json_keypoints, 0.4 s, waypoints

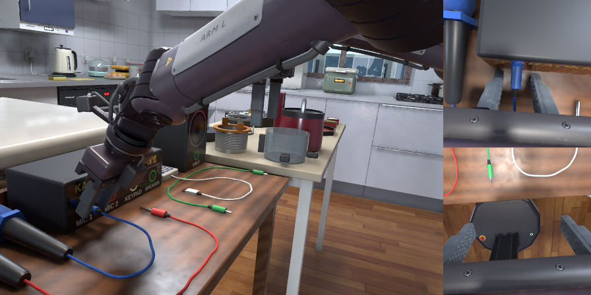R 357 -115 193, 0 0 -100, 0 -100 0, 110. L 572 116 46, 50 -1 -87, -2 -100 0, 34. Base. Camera 196 530 283, 35 -91 -23, -93 -37 7
{"right": {"points": [357.3, -115.3, 313.3, 357.0, -50.3, 193.2, 357.1, -180.3, 193.3]}, "left": {"points": [512.1, 116.7, 149.8, 571.3, 88.6, 45.7, 572.5, 142.8, 45.9]}, "base": [0.0, 0.0, 0.000]}

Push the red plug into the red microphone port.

{"right": {"points": [357.7, -115.1, 313.2, 357.3, -50.2, 193.2, 357.3, -180.2, 193.3]}, "left": {"points": [505.8, 117.2, 160.7, 565.1, 89.0, 56.6, 566.2, 143.3, 56.7]}, "base": [0.2, 0.0, 0.000]}
